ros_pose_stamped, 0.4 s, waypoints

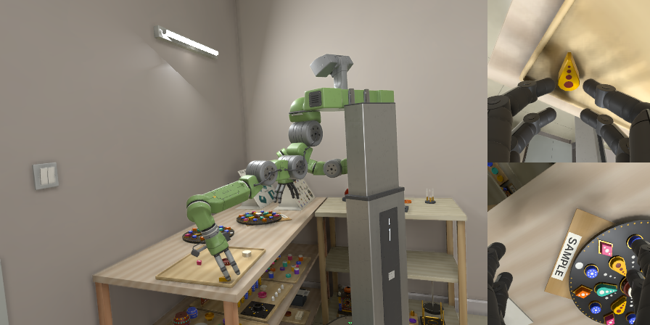R 495 -56 118, 0 0 -100, 0 100 0, 126, tips 18 -74 147, 18 74 147, -18 74 147, -18 -74 147. L 20 681 35, -15 -34 -93, 91 -41 0, 28, tips 18 22 146, 18 -22 146, -18 -21 147, -18 21 147. Base. Camera -940 1307 497, 80 -60 -7, -60 -80 -7
right_pose: {position: {x: 0.4947, y: -0.0556, z: 0.1178}, orientation: {x: 0.000, y: -1.000, z: 0.000, w: 0.001}}
right_gripper: {position: 0.1261}
right_thumb: {thumb_x: 0.0184, thumb_y: -0.0738, thumb_z: 0.1467}
right_index: {index_x: 0.0184, index_y: 0.0736, index_z: 0.1467}
right_middle: {middle_x: -0.0184, middle_y: 0.0736, middle_z: 0.1467}
right_ring: {ring_x: -0.0184, ring_y: -0.0736, ring_z: 0.1467}
left_pose: {position: {x: 0.0200, y: 0.6813, z: 0.0350}, orientation: {x: 0.825, y: 0.532, z: -0.160, w: 0.103}}
left_gripper: {position: 0.0278}
left_thumb: {thumb_x: 0.0183, thumb_y: 0.0219, thumb_z: 0.1463}
left_index: {index_x: 0.0184, index_y: -0.0219, index_z: 0.1465}
left_middle: {middle_x: -0.0184, middle_y: -0.0214, middle_z: 0.1466}
left_ring: {ring_x: -0.0184, ring_y: 0.0213, ring_z: 0.1465}
base: {forward: 0.0000, left: 0.0000, turn_left: 0.000}

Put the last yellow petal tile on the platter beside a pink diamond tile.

right_pose: {position: {x: 0.4948, y: -0.0553, z: 0.1184}, orientation: {x: 0.000, y: -1.000, z: 0.000, w: 0.000}}
left_pose: {position: {x: 0.0196, y: 0.6830, z: 0.0308}, orientation: {x: 0.825, y: 0.532, z: -0.159, w: 0.103}}
left_gripper: {position: 0.0053}
left_thumb: {thumb_x: 0.0183, thumb_y: 0.0115, thumb_z: 0.1444}
left_index: {index_x: 0.0184, index_y: -0.0082, index_z: 0.1425}
left_middle: {middle_x: -0.0184, middle_y: -0.0064, middle_z: 0.1426}
left_ring: {ring_x: -0.0184, ring_y: 0.0069, ring_z: 0.1425}
base: {forward: -0.0002, left: -0.0001, turn_left: 0.000}
